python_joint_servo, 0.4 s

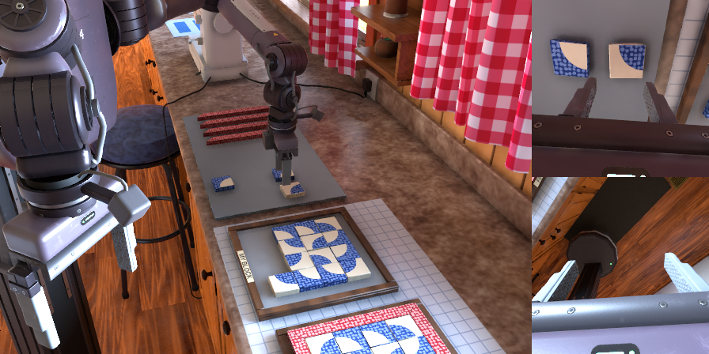R joints -22 140 24 102 -71 43 130, 468 -335 361, 0 0 -100, 0 -100 0, 110. L joints 92 86 -116 113 -68 -9 -26, 348 404 68, 0 0 -100, 63 -78 0, 60. Torso joints 908. Base. Camera 826 -625 762, -39 76 -53, 90 44 -2
right.servo_j([-0.382, 2.444, 0.425, 1.775, -1.242, 0.745, 2.267])
right.gripper.move(0.110)
left.servo_j([1.610, 1.506, -2.025, 1.977, -1.179, -0.162, -0.457])
left.gripper.move(0.060)
torso.move(0.908)
base.move(0.000, 0.000, 0.000)

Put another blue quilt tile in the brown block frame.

right.servo_j([-0.386, 2.446, 0.425, 1.771, -1.241, 0.745, 2.266])
left.servo_j([1.561, 1.650, -2.022, 1.891, -1.125, -0.142, -0.695])
